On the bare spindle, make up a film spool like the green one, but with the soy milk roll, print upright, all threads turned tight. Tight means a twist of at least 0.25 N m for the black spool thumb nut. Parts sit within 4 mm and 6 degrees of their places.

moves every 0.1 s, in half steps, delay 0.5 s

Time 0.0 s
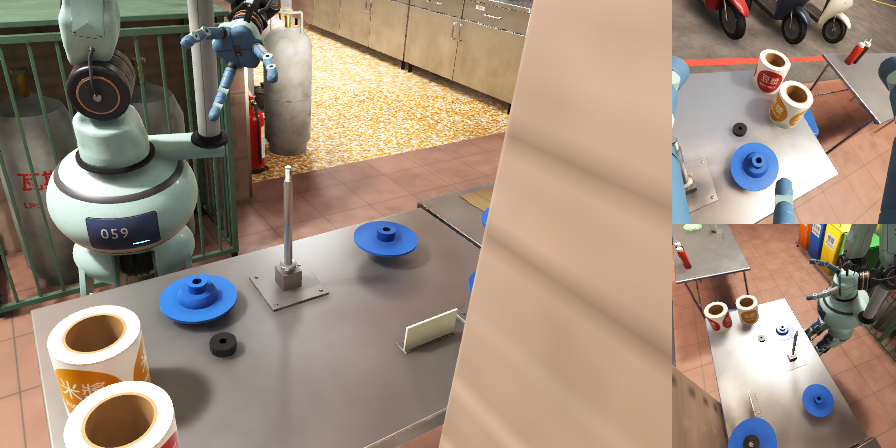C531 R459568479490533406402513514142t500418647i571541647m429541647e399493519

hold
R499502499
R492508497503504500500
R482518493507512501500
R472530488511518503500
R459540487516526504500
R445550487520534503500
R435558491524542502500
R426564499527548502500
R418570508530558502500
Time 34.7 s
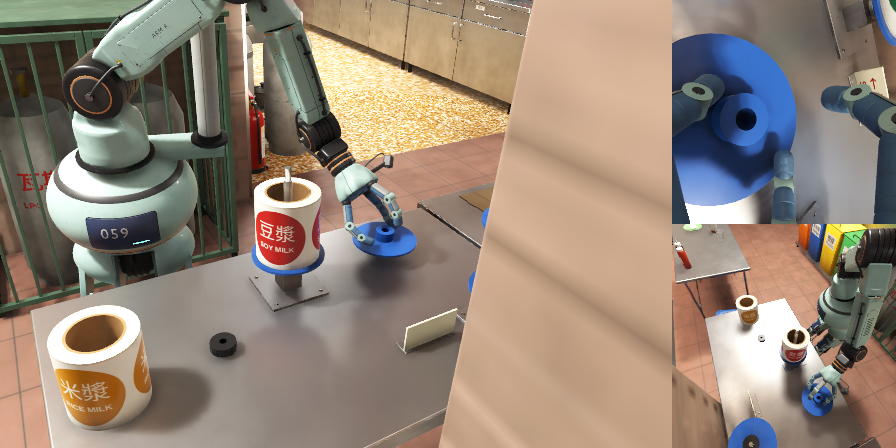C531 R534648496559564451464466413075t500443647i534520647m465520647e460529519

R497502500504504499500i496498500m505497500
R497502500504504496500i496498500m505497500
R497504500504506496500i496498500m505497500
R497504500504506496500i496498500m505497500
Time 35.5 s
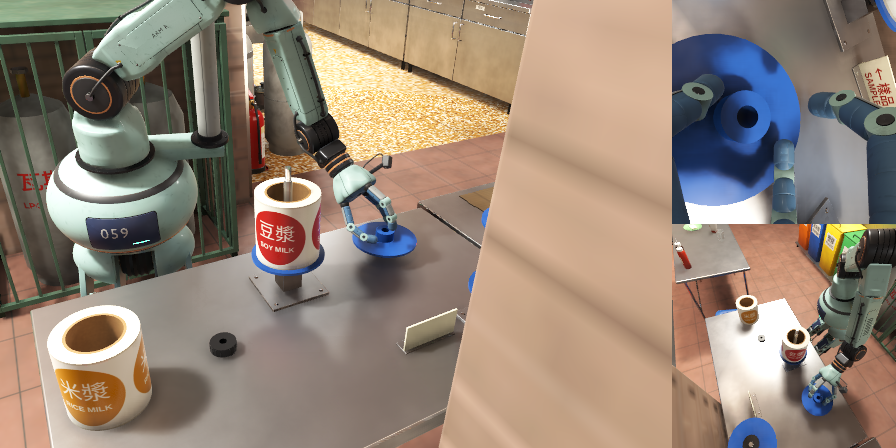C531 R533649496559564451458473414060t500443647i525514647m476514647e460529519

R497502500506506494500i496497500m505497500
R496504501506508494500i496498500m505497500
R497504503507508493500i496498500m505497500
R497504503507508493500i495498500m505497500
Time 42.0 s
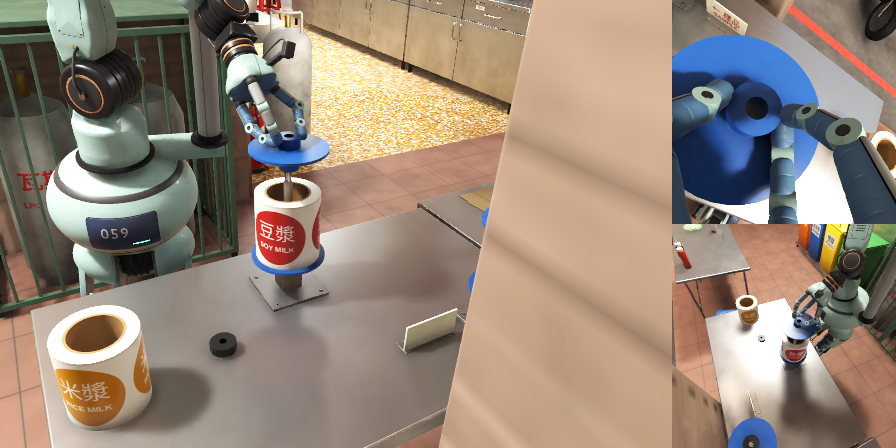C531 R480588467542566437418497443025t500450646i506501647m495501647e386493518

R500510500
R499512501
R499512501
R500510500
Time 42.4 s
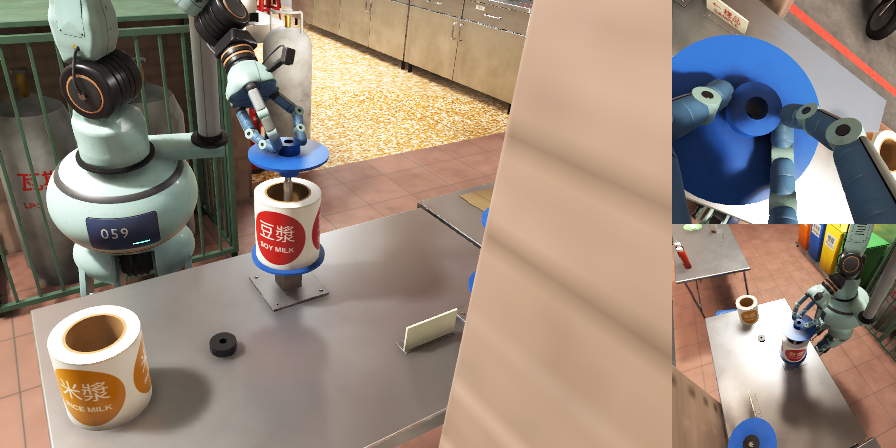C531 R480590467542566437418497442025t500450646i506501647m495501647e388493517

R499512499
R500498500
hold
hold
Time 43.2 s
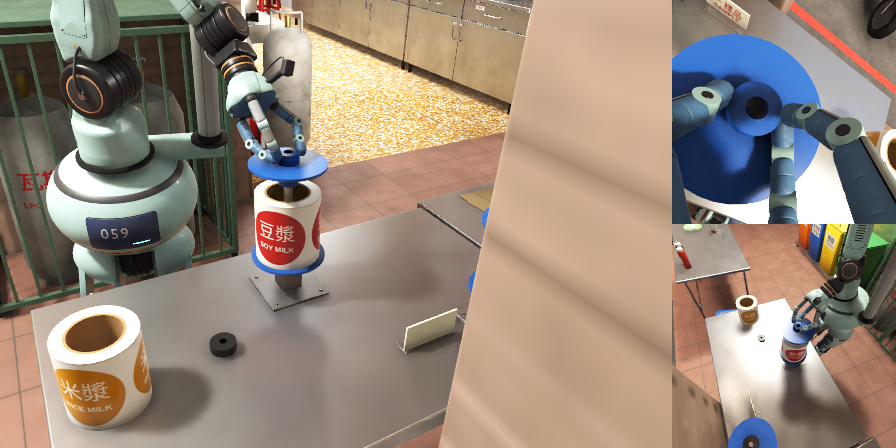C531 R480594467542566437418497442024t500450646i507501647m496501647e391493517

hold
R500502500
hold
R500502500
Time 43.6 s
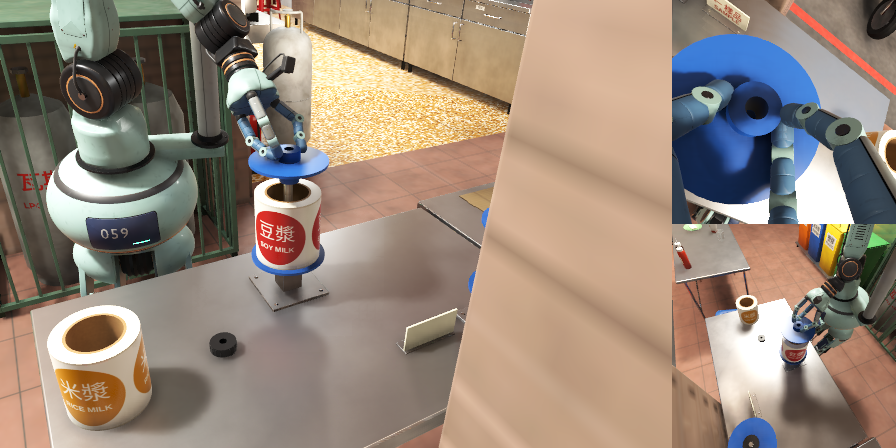C531 R480593467542566437418497442025t500450646i507501647m496501647e390493517

R499502501
R499502501
R500502500
R500502500
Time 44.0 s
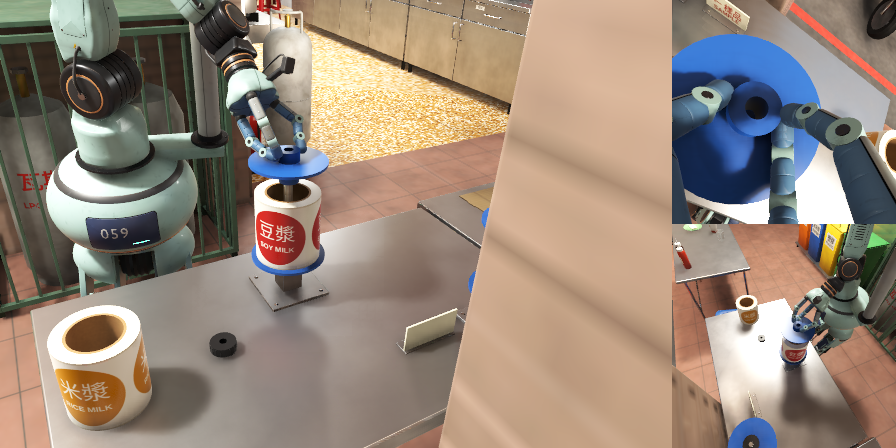C531 R480594467542566437418497442025t500450646i507501647m496501647e390493517

R500502500
R500502500
R500502500
R500502500
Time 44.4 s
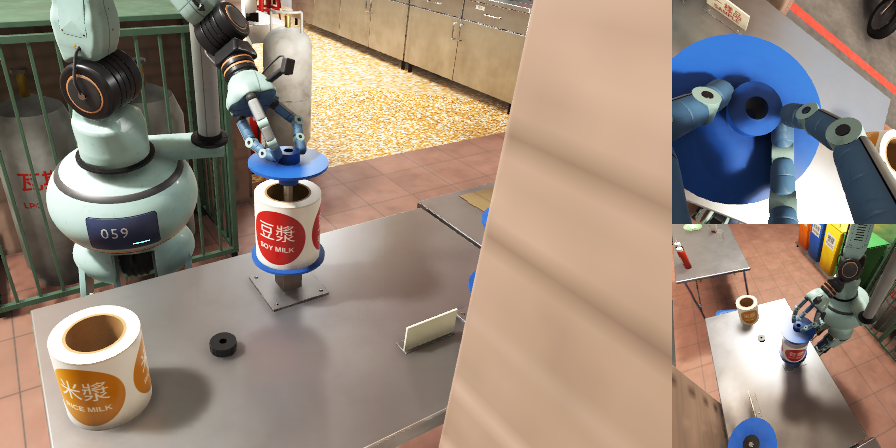C531 R480594467542566437418497442024t500450646i507501647m496501647e391493517

R500504500
hold
R500502500
R500502500
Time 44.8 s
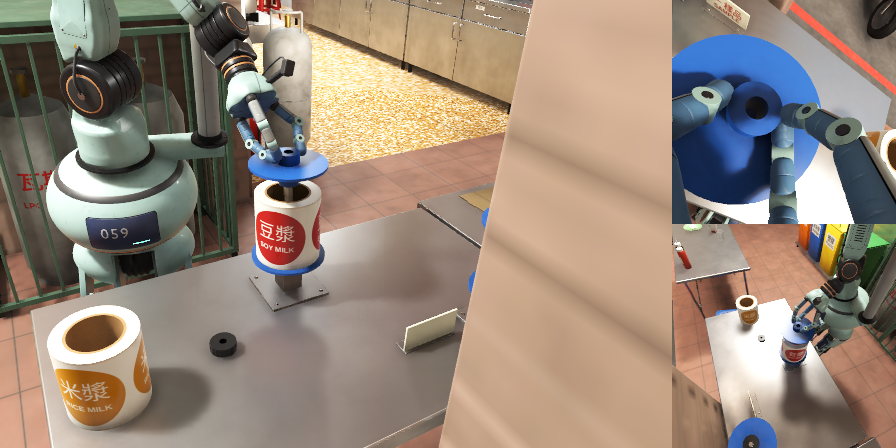C531 R480595467542566437418497442024t500450646i507501647m496501647e391493516

R500502500
R500502500
R500502500
R500502500
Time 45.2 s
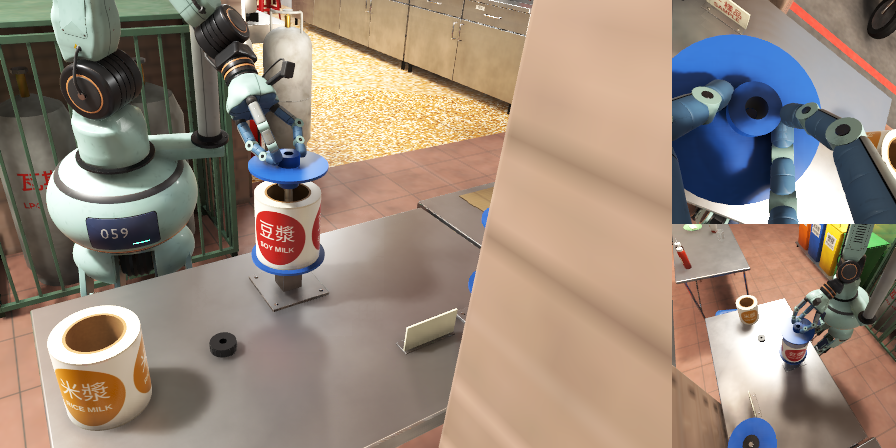C531 R480595467542566437418497442024t500450646i507501647m496501647e392493516

hold
R499502501
hold
R500502500
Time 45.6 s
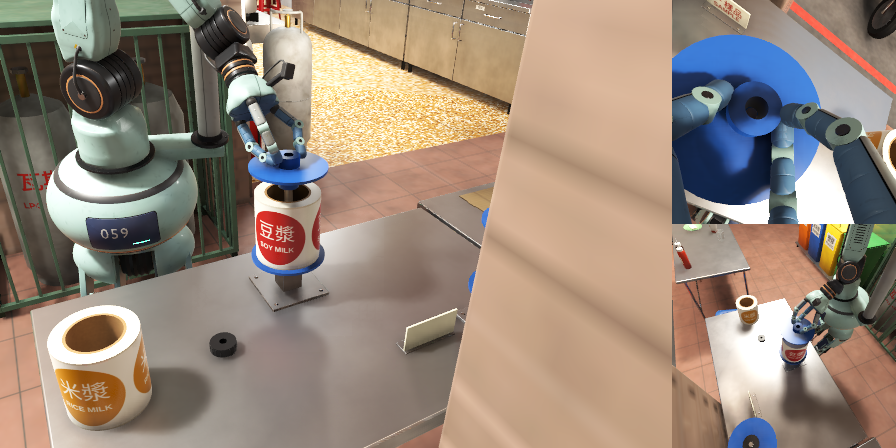C531 R480596467542566437418497442024t500450646i507501647m496501647e392493516

R500502500
R500502500
R500502500
R500504500
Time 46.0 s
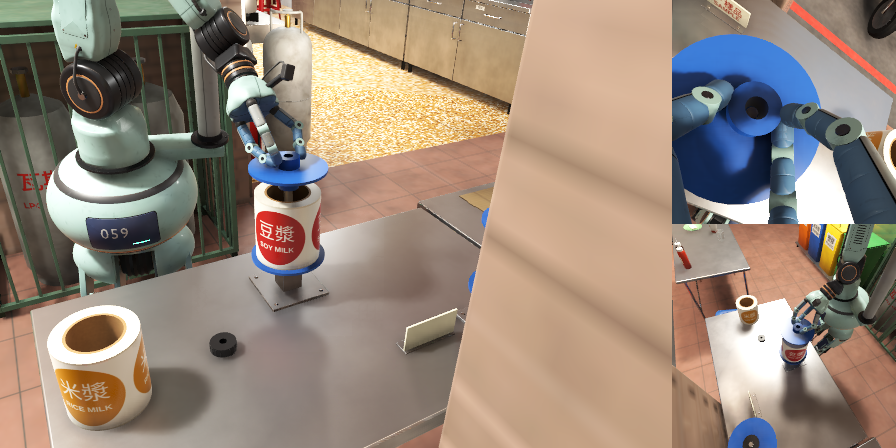C531 R480596467542566437418497442024t500450646i507501647m496501647e393493516

hold
R500502500
hold
R500502500
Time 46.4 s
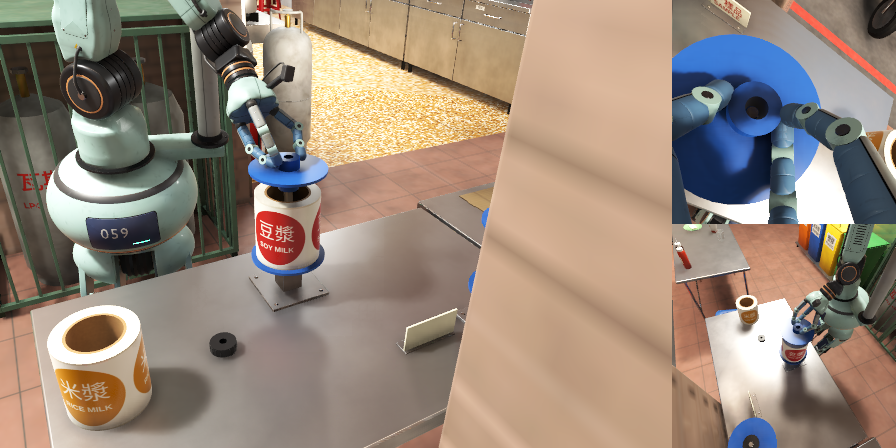C531 R480597467542566437418497442024t500450646i507501647m496501647e393493516

R500502500
R499504501
hold
R500502500
R500502500
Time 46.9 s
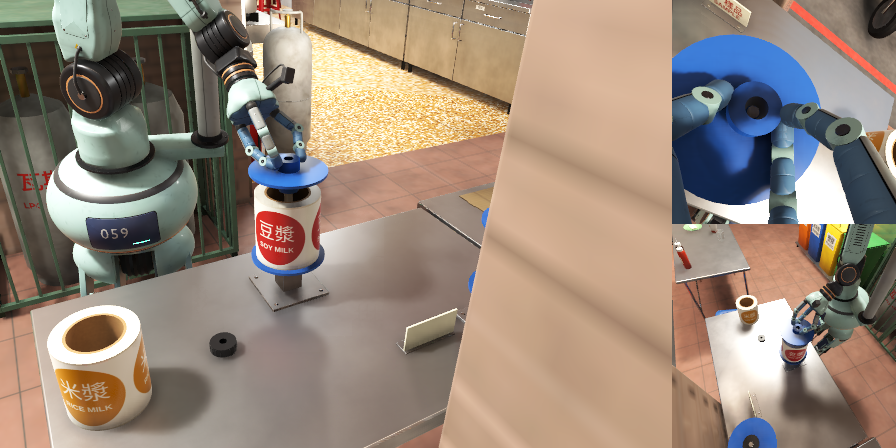C531 R480598467542566437418497442024t500450646i507501647m496501647e394493516

R500502500
R500502500
R500502500
R500502500
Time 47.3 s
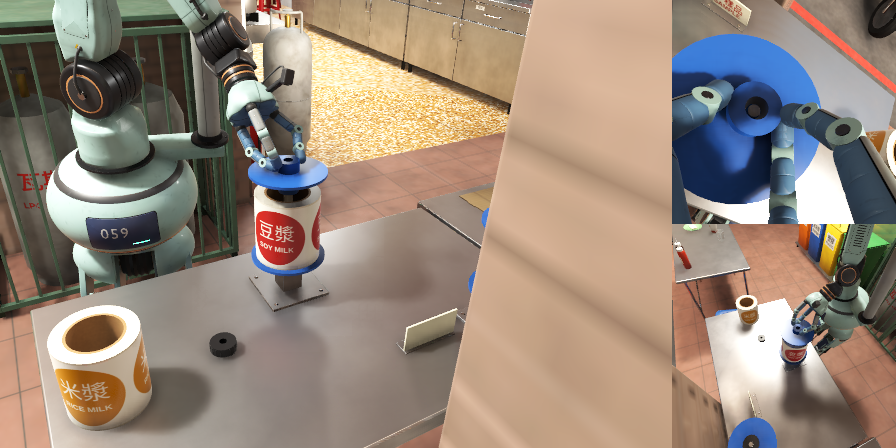C531 R480598467542566437418497442024t500450646i507501647m496501647e394493516

R500502500
R500502500
R500502500
R500502500
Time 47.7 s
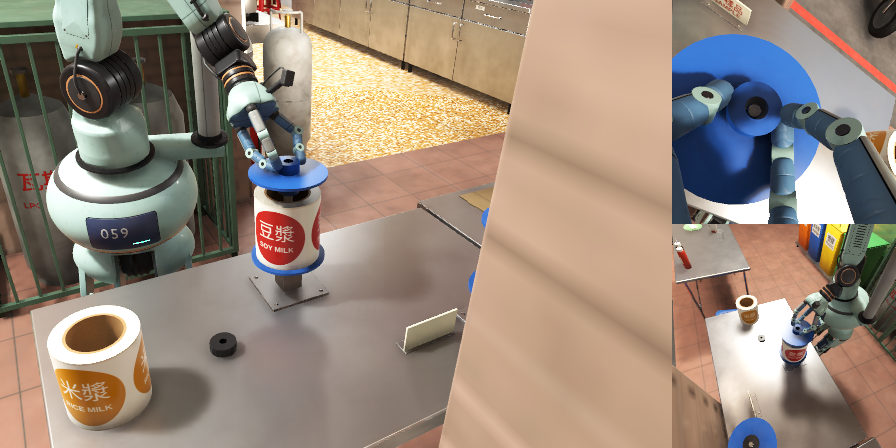C531 R480599467542566437418497442024t500450646i507501647m496501647e395493515

hold
R499502501
hold
R501502501
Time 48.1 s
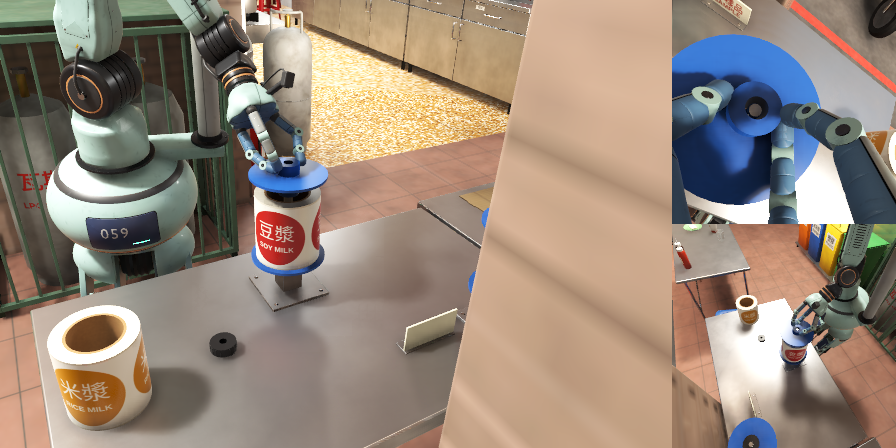C531 R480600467542566437418497442024t500450646i507501647m496501647e396493515

hold
R500502500
R500504500
hold
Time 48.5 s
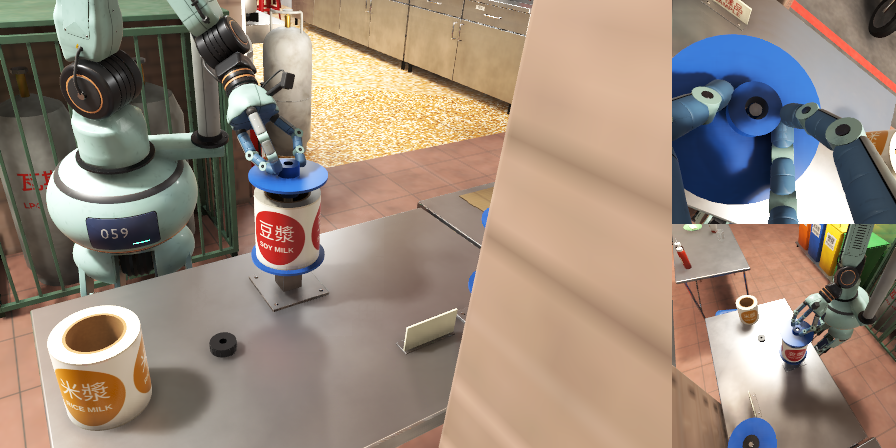C531 R480600467542566437418497442025t500450646i507501647m496501647e396494515

R500502500
R500502500
R500502500
R500502500
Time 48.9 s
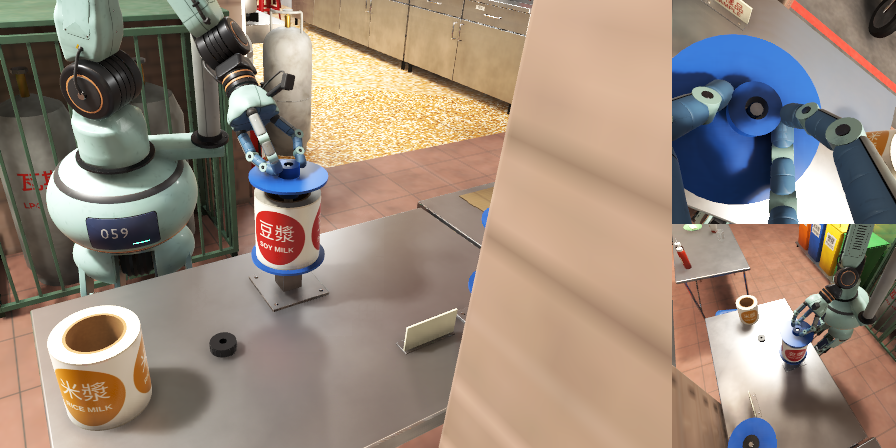C531 R480600467542566437418497442024t500450646i507501647m496501647e397494515

R500502500
R499502501
R499502501
R500502500
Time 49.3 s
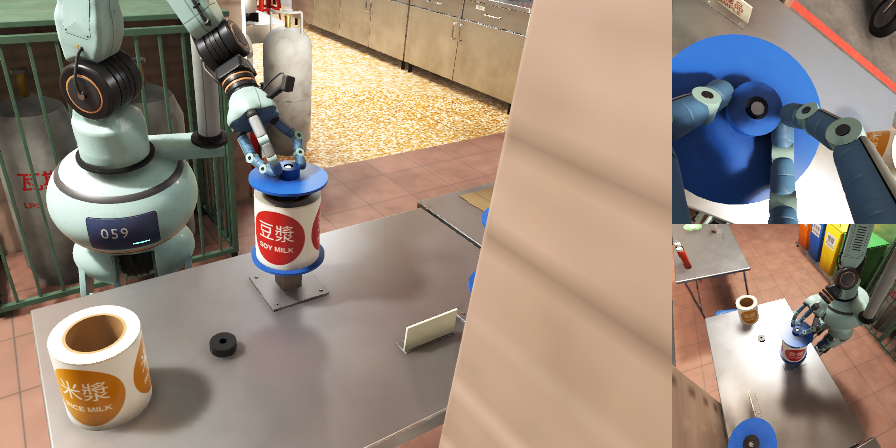C531 R480601467542566437418497442024t500450646i507501647m496501647e397494515

R500502500
R500502500
R500502500
R500502500
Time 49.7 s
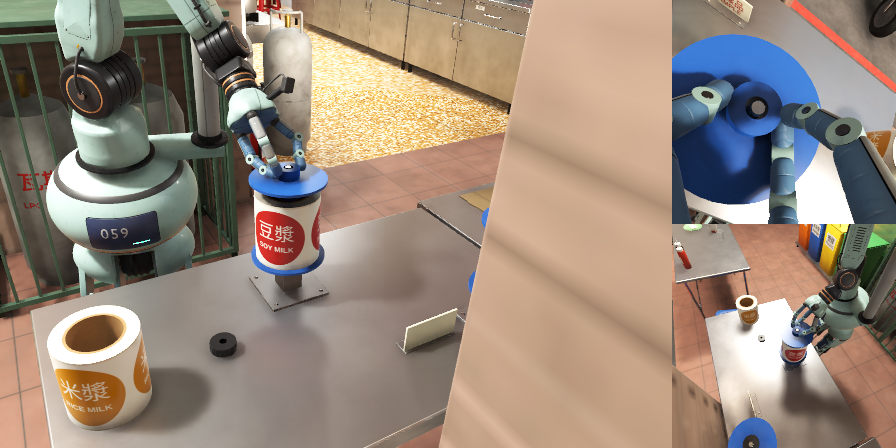C531 R480602467542566437418497442024t500450646i507501647m496501647e398494515

R500502500
R500502500
R500502500
R500502500
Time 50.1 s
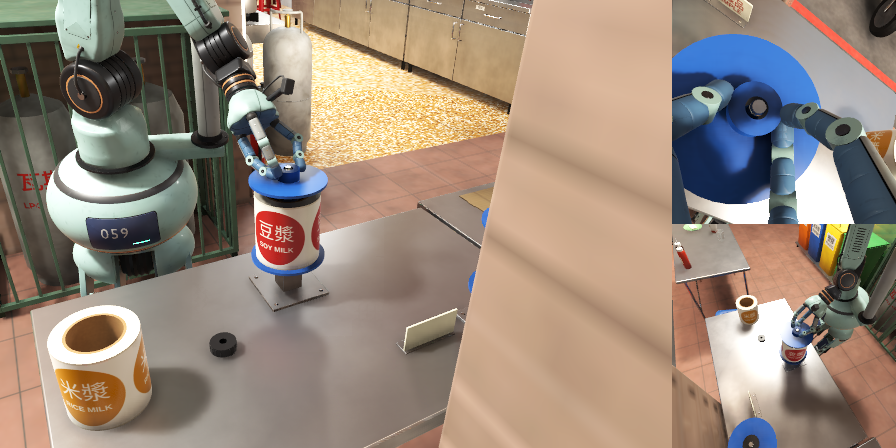C531 R480602467542566437418497442024t500450646i507501647m496501647e398494514

R500502500
R499502501
R499502501
R500502500
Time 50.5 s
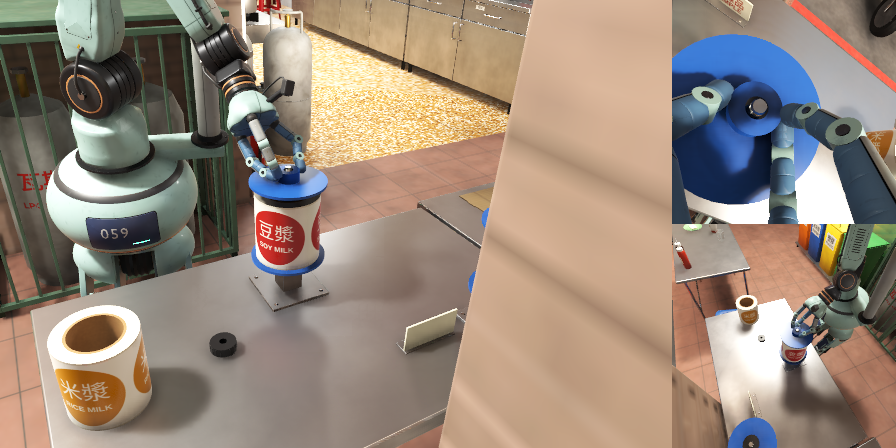C531 R480603467542566437418497442024t500450646i507501647m496501647e399494514

R500502500
R500502500
R500502500
R500502500
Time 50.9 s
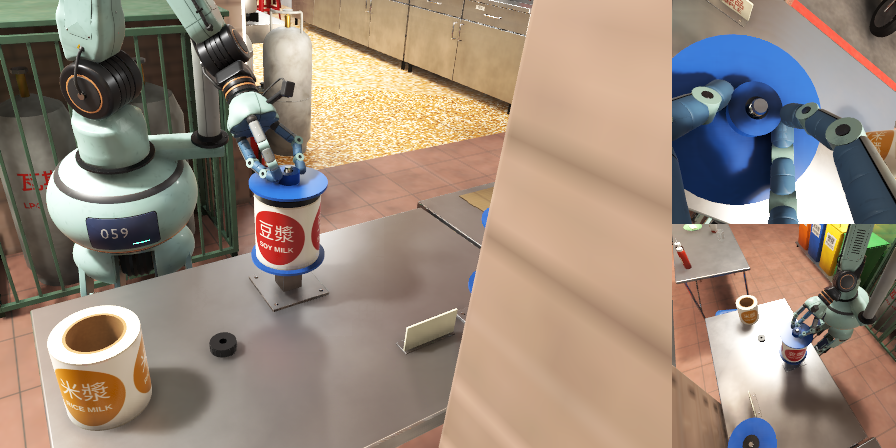C531 R480604467542566437418497442025t500450646i507501647m496501647e400494514

R500502500
R500502500
R499502501
R499502501
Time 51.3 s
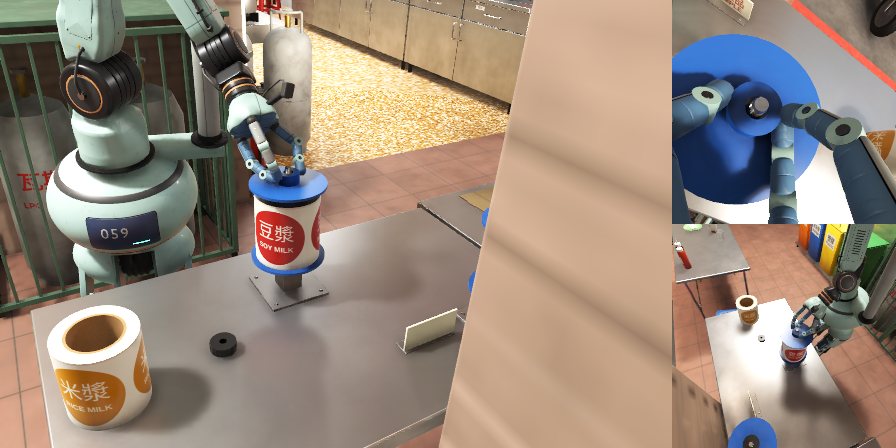C531 R480604467542566437418497442024t500450646i507501647m496501647e400494514

R500502500
R500502500
R500502500
R500502500
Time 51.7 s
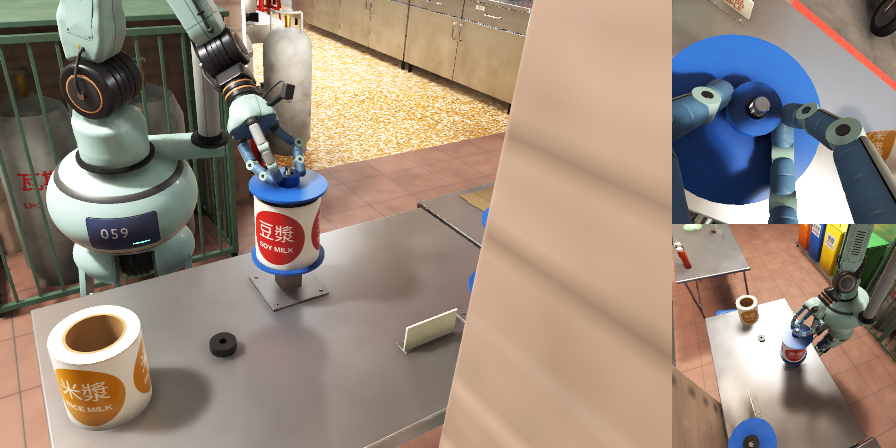C531 R480605467542566437418497442025t500450646i507501647m496501647e401494514

R500502500
R500502500
R500502500
R500502500
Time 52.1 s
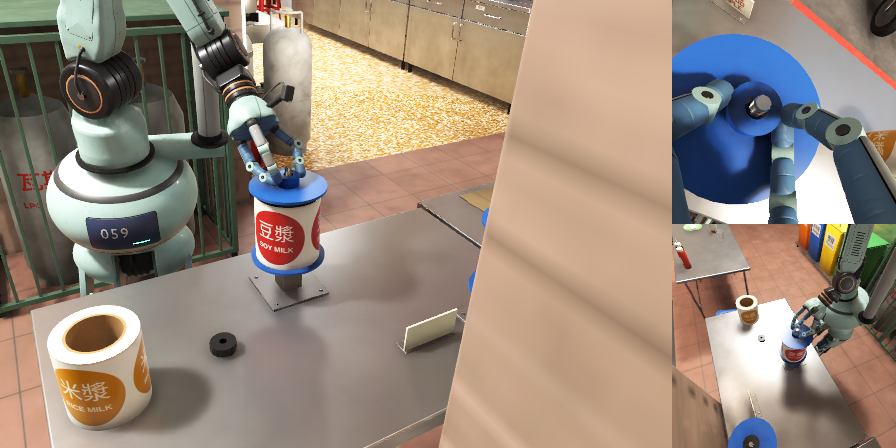C531 R480605467542566437418497442024t500450646i507501647m496501647e401494514

R500502500
R500502500
R500502500
R500504500
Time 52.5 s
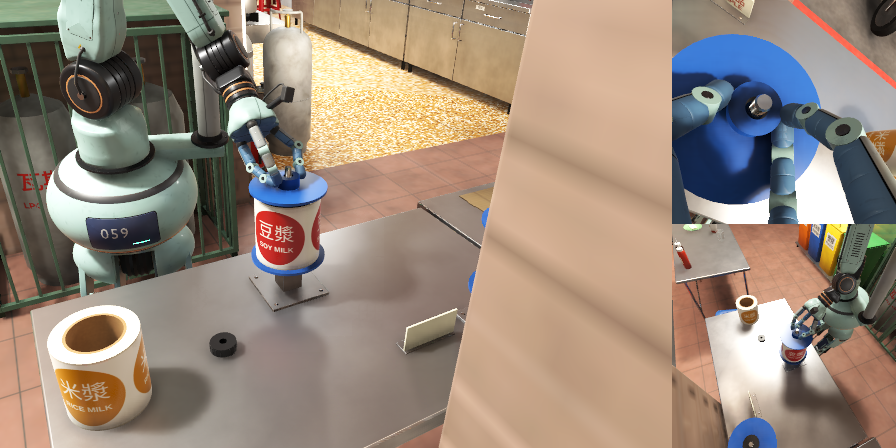C531 R480606467542566437418497442024t500450646i507501647m496501647e402495513

hold
R499502501
hold
R500502500
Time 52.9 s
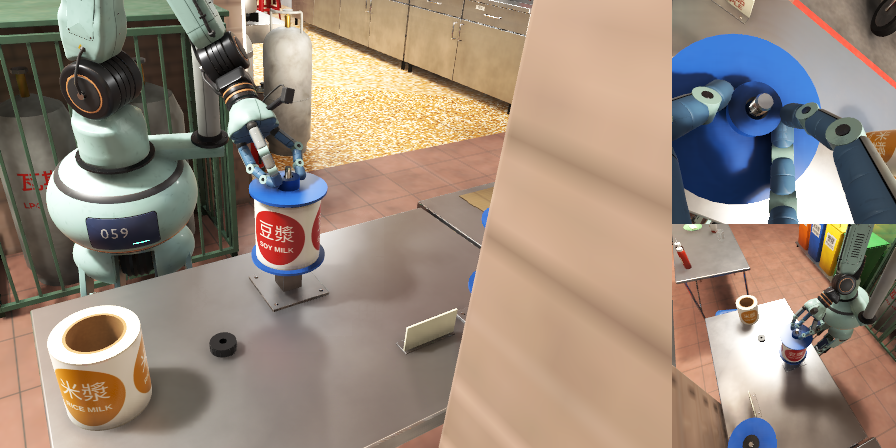C531 R480606467542566437418497442024t500450646i507501647m496501647e402495513

hold
R500502500
R500502500
R500502500
